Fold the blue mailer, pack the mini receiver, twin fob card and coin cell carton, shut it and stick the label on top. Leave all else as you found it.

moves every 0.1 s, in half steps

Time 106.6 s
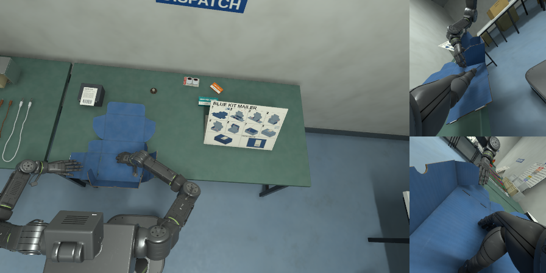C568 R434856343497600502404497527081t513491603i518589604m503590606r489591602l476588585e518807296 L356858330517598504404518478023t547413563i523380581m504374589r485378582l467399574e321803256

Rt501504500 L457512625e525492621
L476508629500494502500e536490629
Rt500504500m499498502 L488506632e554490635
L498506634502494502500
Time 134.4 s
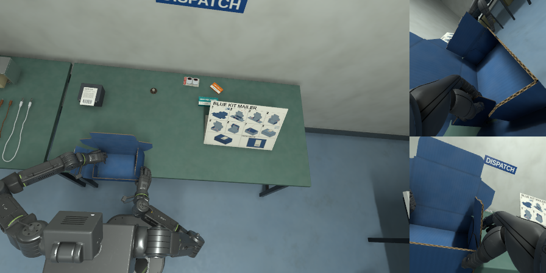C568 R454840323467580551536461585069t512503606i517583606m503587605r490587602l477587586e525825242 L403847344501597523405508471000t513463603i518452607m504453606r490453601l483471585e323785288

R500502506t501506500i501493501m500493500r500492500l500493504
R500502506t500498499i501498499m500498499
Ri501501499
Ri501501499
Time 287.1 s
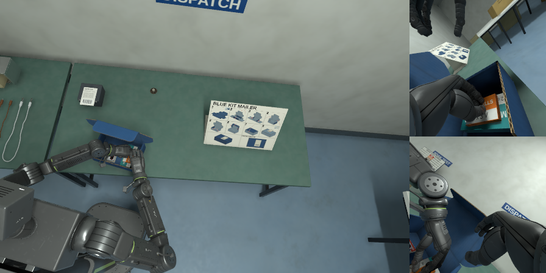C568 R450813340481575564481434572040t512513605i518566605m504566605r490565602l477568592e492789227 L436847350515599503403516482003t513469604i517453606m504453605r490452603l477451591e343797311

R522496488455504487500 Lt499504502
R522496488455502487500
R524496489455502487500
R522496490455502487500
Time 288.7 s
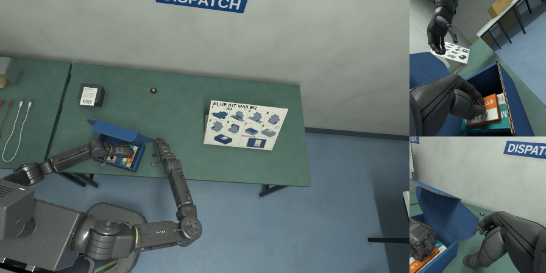C568 R474816354446582517503482598053t512506605i518572605m504572605r490572602l477574591e515765254 L436847351515599503403516482003t513468604i517453606m504453605r490452603l477451591e343797311

R549518561492516548500
R543516559494514547500
R528512542497510534500
hold
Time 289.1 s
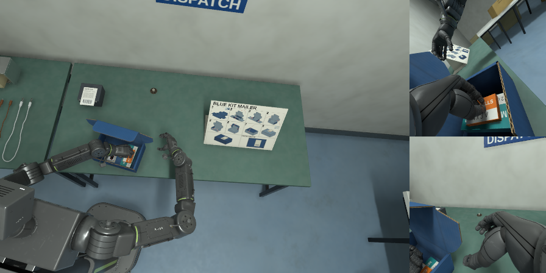C568 R480818363430569518513487598053t512506605i518572605m504572605r490572602l477574591e509773261 L436847351515599503403516482003t513468604i517453606m504453605r490452603l477451591e343797311

hold
hold
hold
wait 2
Lt498504502
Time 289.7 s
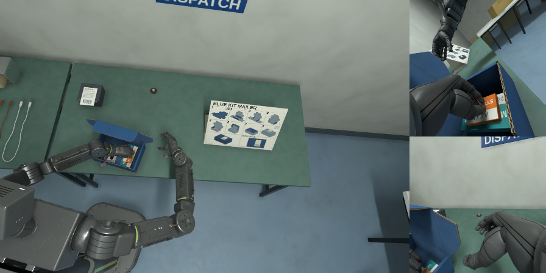C568 R480818364428567519515488598053t512506605i518572605m504572605r490572602l477574591e508774261 L436847351515599503403516482003t513468604i517453606m504453605r490452603l477451591e343797311

R499500502
hold
R499502502
hold
Lt498505500
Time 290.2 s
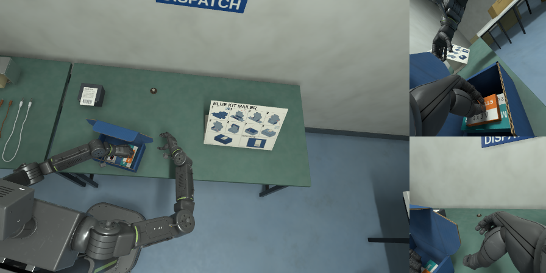C568 R480819364428567519515488598053t512506605i518572605m504572605r490572602l477574591e508774261 L436847350515599503403516482002t513468605i517453606m504453605r490452603l477451591e343797311

hold
hold
R508506521498504515500
R513510542494508531500
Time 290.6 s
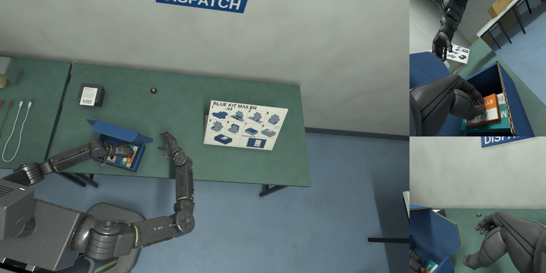C568 R480819364428566519515488598053t512506605i518572605m504572605r490572602l477574591e508774262 L436847350515599503403516482002t513468604i517453606m504453605r490452603l477451591e343797311

R516516560493510543500
R509518566493512545500 Lt499505501
R491518558494510541500
R469518548496510532500
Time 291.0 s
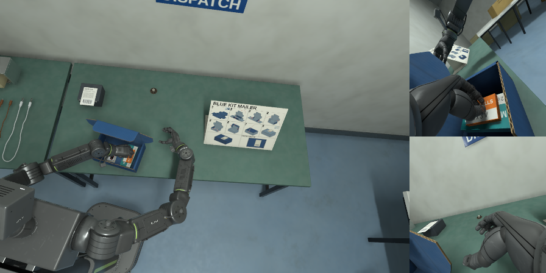C568 R482821374415548522523497597053t512506605i518572605m504572605r490572602l477574591e499780273 L436847351515599503403516482003t513468604i517453606m504453605r490452603l477451591e343797311

R452518529497506519500 Lt498505502
R443516513
R451508494e498508486
R465498478
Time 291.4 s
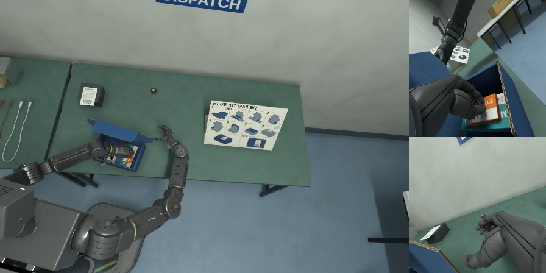C568 R474823378412541523525500597053t512506605i518572605m504572605r490572602l477574591e494783276 L436847351515599503403516482002t513468604i517453606m504453605r490452603l477451591e343797311

R474494457
R475496438
R469500432
R460504434t501500500
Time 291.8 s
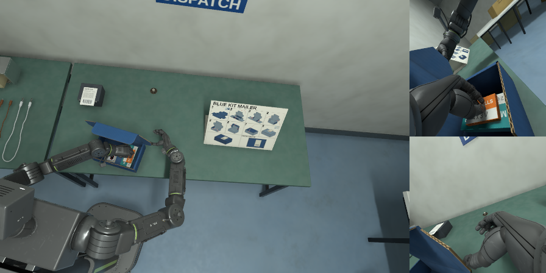C568 R470822371412541523526500597052t512507605i518572605m504572605r490572602l477574591e498783266 L436847351515599503403516482002t513467604i517453606m504453605r490452603l477451591e343797311

R451506447 Lt498507501
R444506459
R438504475t502496500 L498516499
R433500489t502495499
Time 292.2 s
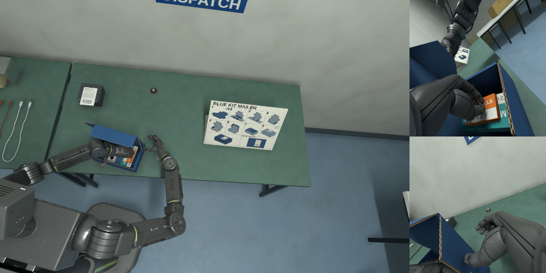C568 R461823362412541524526500597049t511510605i518572605m504572605r490572602l477574591e500784259 L437847351515599503403516482002t512467604i517453606m504453605r490452603l477451591e343797311

R428498509t503494499
R429494529t503494500e491500537 Lt499507502
R439494549t503495500e486498556
R453492564
